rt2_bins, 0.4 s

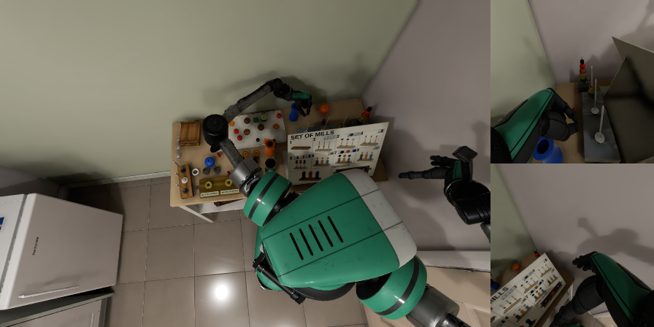R 329 -109 438, 16 52 -84, 87 -47 -13, 96, tips 15 -12 123, 21 106 124, 4 106 125, -13 107 122, -28 104 102. L 505 306 149, -14 -47 -87, -87 47 -11, 0, tips 15 -37 125, 17 -53 126, 6 -44 74, -10 -40 66, -22 -39 60. Base. Camera -104 110 1070, 24 28 -93, 59 -80 -9

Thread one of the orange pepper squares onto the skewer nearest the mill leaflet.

0 128 128 128 128 128 128 0 128 128 128 128 128 128 128 128 128 128 128 128 128 128 128 123 133 124 130 129 131 231 128 137 128 126 116 129 128 128 128 128 128 128 128 128 128 128 128 128
